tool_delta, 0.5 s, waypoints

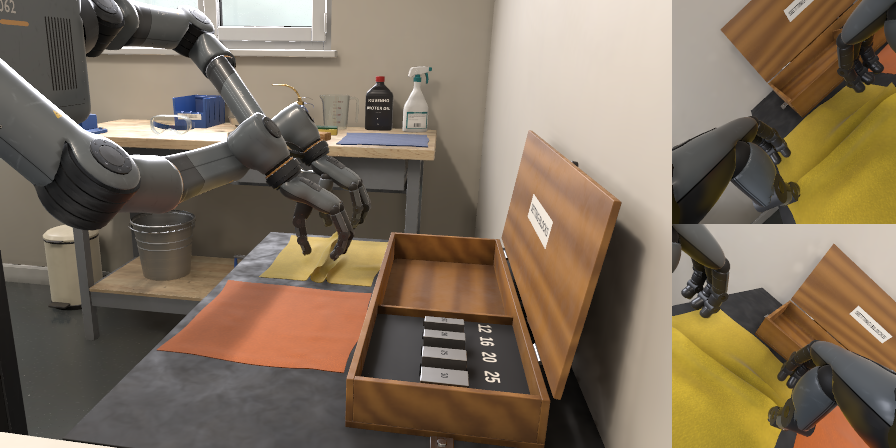R -20 324 983, 3 100 0, 99 -3 -14, 37, tips 16 20 123, 26 73 125, 6 73 125, -15 73 121. L 15 323 1159, 2 100 0, -96 2 28, 37, tips 17 -20 123, 26 -73 125, 6 -73 125, -15 -74 121. Base. Camera 368, 0 27 96, 100 -1 0

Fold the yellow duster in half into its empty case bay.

R502496530501500499499t501500500i500501500m500500500r500500500 L501505530500500499499t501500500i500501500m500500500r500500500
